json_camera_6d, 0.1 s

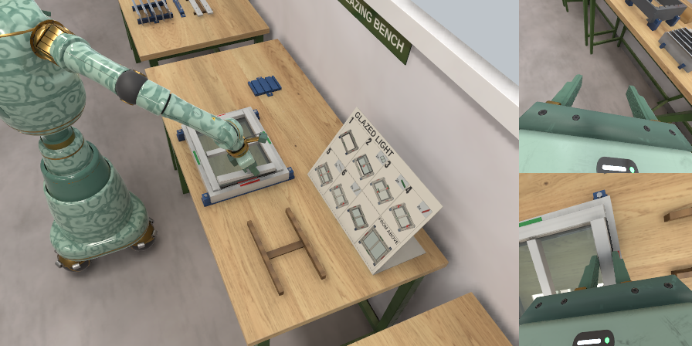R -19 -15 1417, 36 48 80, 37 71 -60, 25. L -1002 -731 1949, 18 -23 95, 97 19 -14, 80. Base. Camera 2017, 0 -65 -76
{"right": {"position": [-0.019, -0.015, 1.417], "rotation": [0.855, -0.512, -0.078, 0.372, 0.711, -0.597], "gripper": 0.025}, "left": {"position": [-1.002, -0.731, 1.949], "rotation": [0.149, -0.954, -0.261, 0.971, 0.190, -0.142], "gripper": 0.080}, "base": [0.000, 0.000, 0.000]}

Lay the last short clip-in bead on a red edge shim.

{"right": {"position": [-0.016, -0.011, 1.423], "rotation": [0.856, -0.512, -0.077, 0.372, 0.711, -0.597], "gripper": 0.000}, "left": {"position": [-1.002, -0.731, 1.949], "rotation": [0.149, -0.954, -0.261, 0.972, 0.190, -0.142], "gripper": 0.080}, "base": [0.000, 0.000, 0.000]}
